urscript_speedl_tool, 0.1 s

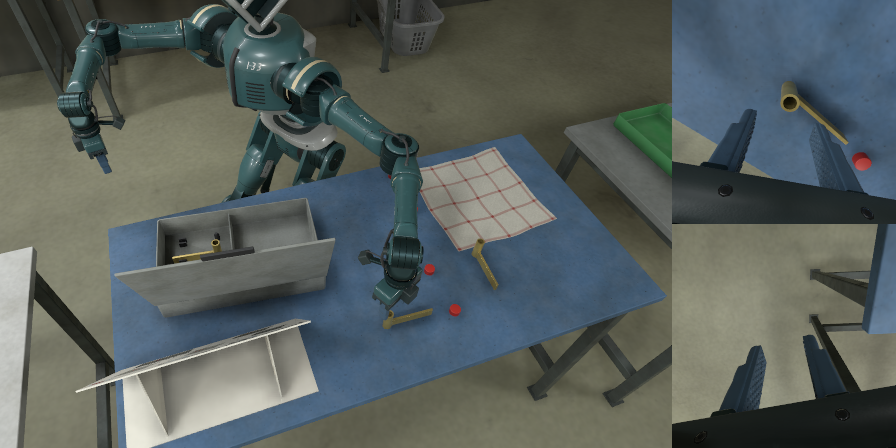R -651 952 992, 1 100 1, 50 0 -87, 37. L 150 961 543, 0 100 -1, 71 1 71, 52. Base. Camera 1075, 1 77 63, 100 -2 0

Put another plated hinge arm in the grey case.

speedl(in_tool([0.000, 0.000, 0.000, 0.00, 0.00, 0.00]), a=5) # right
rq_move(170) # right
speedl(in_tool([0.004, 0.003, 0.025, 0.00, 0.00, 0.00]), a=5) # left
rq_move(135) # left
set_base([0.000, 0.000, 0.00])
